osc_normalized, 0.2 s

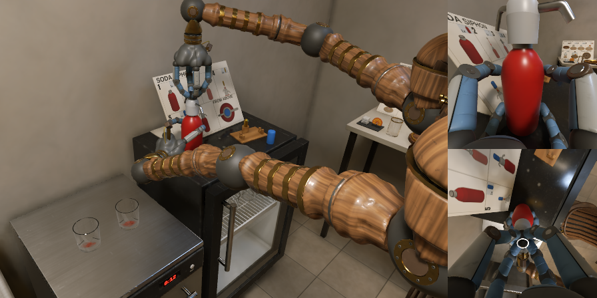R 814 -341 268, 0 0 -100, -69 72 0, 18, tips 0 -19 178, 20 -3 178, 4 19 178, -18 3 177. L 813 -335 91, -1 -100 0, -71 0 71, 114, tips 0 68 179, 67 0 179, 2 -66 179, -67 1 179. Base. Camera 214 626 724, 37 -77 -52, -89 -46 6

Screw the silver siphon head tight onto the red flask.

[-0.003, 0.002, -0.001, 0.001, 0.000, -0.551, 0.96, 0.000, 0.000, 0.000, 0.000, 0.006, 0.000, 0.000, 0.000, 0.000, 0.000, -0.006, 0.000, 0.000, 0.000, 0.000, 0.000, 0.000, 0.000, -0.01, 0.000, 0.000, 0.000, 0.000, 0.000, 0.000, 0.000, 0.000, 0.000, 0.000, 0.000, 0.000, 0.000, 0.000, 0.000]
